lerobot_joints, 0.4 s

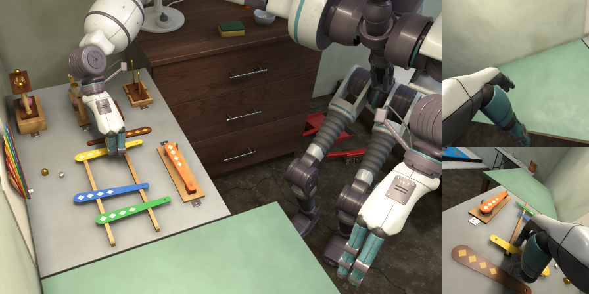R joints -32 109 54 91 129 -52 -60, 728 -449 15, 0 -1 -100, 46 89 -1, 9, tips 24 37 133, 26 79 135, 9 54 93. L joints 110 52 -47 109 62 -97 43, 772 273 250, 0 0 -100, -100 0 0, 119, tips 22 14 152, 30 -130 154, 6 -130 154. Torso joints 290. Base. Camera 1324 327 920, -60 -41 -68, -60 80 5
{"right_j1.pos": -32.0, "right_j2.pos": 109.2, "right_j3.pos": 54.1, "right_j4.pos": 91.4, "right_j5.pos": 129.3, "right_j6.pos": -52.4, "right_j7.pos": -60.3, "right_grip.pos": 8, "right_thumb_x.pos": 24.3, "right_thumb_y.pos": 37.3, "right_thumb_z.pos": 133.1, "right_index_x.pos": 26.1, "right_index_y.pos": 79.2, "right_index_z.pos": 135.0, "right_middle_x.pos": 8.6, "right_middle_y.pos": 54.3, "right_middle_z.pos": 93.0, "left_j1.pos": 110.3, "left_j2.pos": 52.2, "left_j3.pos": -46.8, "left_j4.pos": 109.2, "left_j5.pos": 61.6, "left_j6.pos": -97.1, "left_j7.pos": 43.4, "left_grip.pos": 100, "left_thumb_x.pos": 21.5, "left_thumb_y.pos": 13.6, "left_thumb_z.pos": 151.9, "left_index_x.pos": 29.9, "left_index_y.pos": -129.6, "left_index_z.pos": 153.6, "left_middle_x.pos": 5.8, "left_middle_y.pos": -130.1, "left_middle_z.pos": 154.5, "t1.pos": 289.5, "forward.pos": 0.0, "left.pos": 0.0, "turn_left.pos": 0.0}

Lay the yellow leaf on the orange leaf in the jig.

{"right_j1.pos": -32.3, "right_j2.pos": 109.2, "right_j3.pos": 54.0, "right_j4.pos": 91.5, "right_j5.pos": 129.3, "right_j6.pos": -52.0, "right_j7.pos": -60.5, "right_grip.pos": 5, "right_thumb_x.pos": 24.3, "right_thumb_y.pos": 39.8, "right_thumb_z.pos": 133.1, "right_index_x.pos": 26.6, "right_index_y.pos": 76.2, "right_index_z.pos": 135.0, "right_middle_x.pos": 8.6, "right_middle_y.pos": 53.9, "right_middle_z.pos": 92.5, "left_j1.pos": 110.3, "left_j2.pos": 52.2, "left_j3.pos": -46.7, "left_j4.pos": 109.2, "left_j5.pos": 61.7, "left_j6.pos": -97.1, "left_j7.pos": 43.4, "left_grip.pos": 100, "left_thumb_x.pos": 21.5, "left_thumb_y.pos": 13.6, "left_thumb_z.pos": 151.9, "left_index_x.pos": 29.9, "left_index_y.pos": -129.6, "left_index_z.pos": 153.6, "left_middle_x.pos": 5.8, "left_middle_y.pos": -130.1, "left_middle_z.pos": 154.5, "t1.pos": 289.6, "forward.pos": 0.0, "left.pos": -0.2, "turn_left.pos": 0.0}
